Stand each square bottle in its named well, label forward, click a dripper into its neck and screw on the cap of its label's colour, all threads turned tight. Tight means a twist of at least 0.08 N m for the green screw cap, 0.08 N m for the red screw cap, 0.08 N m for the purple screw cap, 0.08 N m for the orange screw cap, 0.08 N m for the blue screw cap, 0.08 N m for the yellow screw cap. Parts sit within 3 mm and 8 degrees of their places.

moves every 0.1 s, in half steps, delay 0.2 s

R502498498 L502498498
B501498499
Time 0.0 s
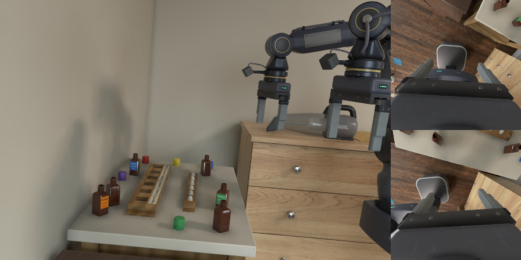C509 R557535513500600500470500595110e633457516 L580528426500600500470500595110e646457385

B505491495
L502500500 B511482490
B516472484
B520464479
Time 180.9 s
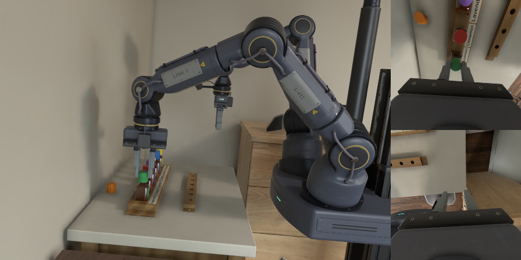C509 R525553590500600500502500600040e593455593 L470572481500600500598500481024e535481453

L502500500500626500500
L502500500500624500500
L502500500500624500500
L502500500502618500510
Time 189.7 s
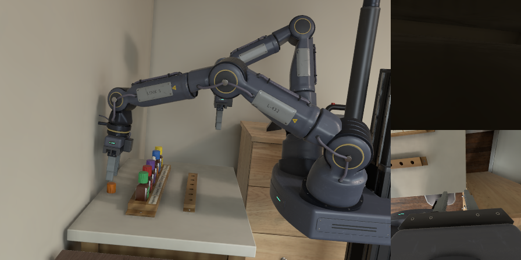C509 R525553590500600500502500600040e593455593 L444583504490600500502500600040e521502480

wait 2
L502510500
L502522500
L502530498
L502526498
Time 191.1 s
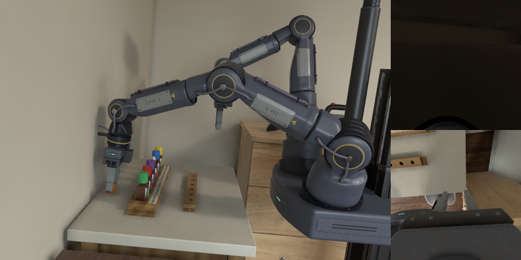C509 R525553590500600500502500600040e593455593 L444590504489599500502500600033e520504481

L502498498
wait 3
L502484498
L502464498500496500500
L506430502500476500500
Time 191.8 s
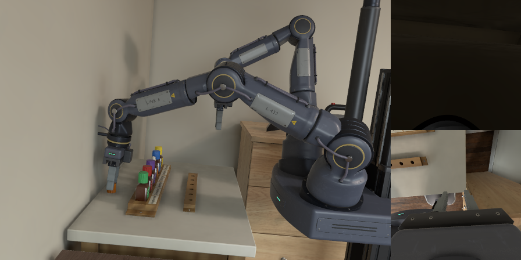C509 R525553590500600500502500600040e593455593 L444590504489599500502500600024e520504481

L512406507500450500500
L525392520500416500500
L542400533500390500500
L559430550500378500500
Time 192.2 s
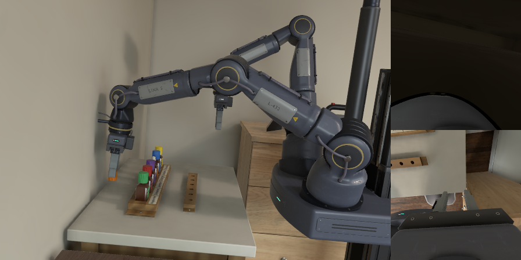C509 R525553590500600500503500600040e593455593 L445575505489599498479500598024e525496483

L572464561500376500500
L577490568500376498500
L577494570502374500500
L568498559502376500500
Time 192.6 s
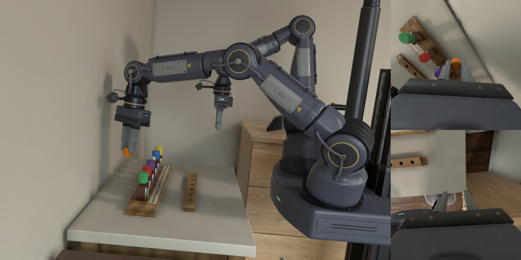C509 R525553590500600500502500600040e593455593 L457563516495599491412500548024e533488495

L555498546500380500500
L536500529500394498500
L521502518500418500500
L512512507500452500500
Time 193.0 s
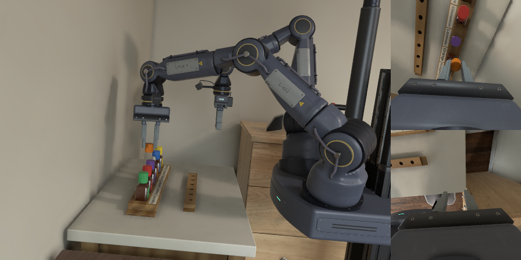C509 R525553591500600500502500600040e593455593 L470562528504599490406500465024e538487503

L506518500500480500500
L502514496
hold
L502500498
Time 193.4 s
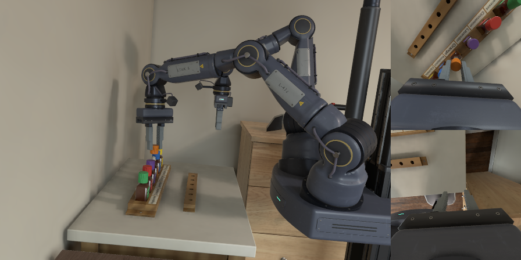C509 R525553591500600500502500600040e593455593 L471565529507599491421500438024e538488505

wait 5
L502498496
hold
hold
hold
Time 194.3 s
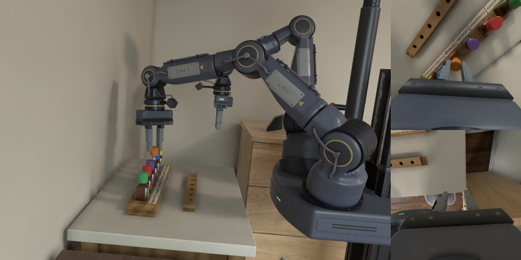C509 R525553590500600500502500600040e593455593 L472565529507599492421500438024e538488505

L502504498
L502512498
L502520498
L502522498
L500522498
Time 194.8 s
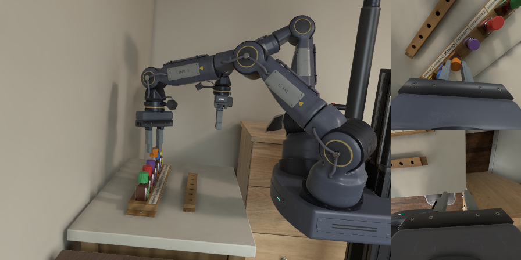C509 R525553591500600500502500600040e593455593 L471568529507599491421500438024e538489505

L500518498
L502516498
L502514498
L502516498
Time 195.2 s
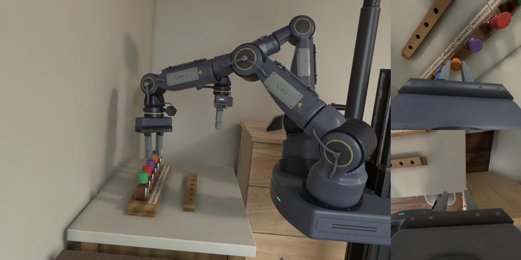C509 R525553591500600500502500600040e593455593 L471571529507599492421500438024e537490505

hold
hold
hold
L502500498500550500500
L502500498500598500500
